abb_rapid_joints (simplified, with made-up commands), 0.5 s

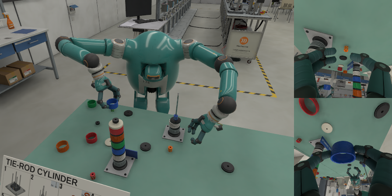R joints 107 89 -75 114 -72 63 77, 504 -216 185, 20 37 -91, -87 50 1, 49, tips 0 -34 133, 12 31 133, -12 33 134. L joints 110 51 -96 48 -41 77 9, 637 169 95, -12 -49 -86, 99 -9 -9, 30, tips 0 24 129, 12 -23 131, -12 -23 131. Torso joints 408. Base. Camera 1316 -42 746, -84 0 -54, 0 100 1
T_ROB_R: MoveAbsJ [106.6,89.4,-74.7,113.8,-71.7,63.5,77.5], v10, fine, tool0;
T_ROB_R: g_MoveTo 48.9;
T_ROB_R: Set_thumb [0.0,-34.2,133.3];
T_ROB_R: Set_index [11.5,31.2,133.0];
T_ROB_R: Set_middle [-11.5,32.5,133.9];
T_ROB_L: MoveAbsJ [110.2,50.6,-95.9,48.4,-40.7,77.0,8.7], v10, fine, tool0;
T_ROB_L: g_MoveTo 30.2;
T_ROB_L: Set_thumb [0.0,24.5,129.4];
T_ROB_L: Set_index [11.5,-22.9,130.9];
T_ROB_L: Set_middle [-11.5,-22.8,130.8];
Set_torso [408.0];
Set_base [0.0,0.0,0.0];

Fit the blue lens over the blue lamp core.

T_ROB_R: MoveAbsJ [119.0,69.3,-74.1,109.7,-75.4,68.9,98.3], v400, fine, tool0;
T_ROB_R: g_MoveTo 33.9;
T_ROB_R: Set_thumb [0.0,-27.7,131.7];
T_ROB_R: Set_index [11.5,27.5,131.8];
T_ROB_R: Set_middle [-11.5,27.0,132.7];
T_ROB_L: MoveAbsJ [110.2,50.6,-95.9,48.5,-40.7,76.9,8.8], v10, fine, tool0;
T_ROB_L: g_MoveTo 30.4;
T_ROB_L: Set_index [11.5,-22.8,131.0];
T_ROB_L: Set_middle [-11.5,-23.3,130.7];
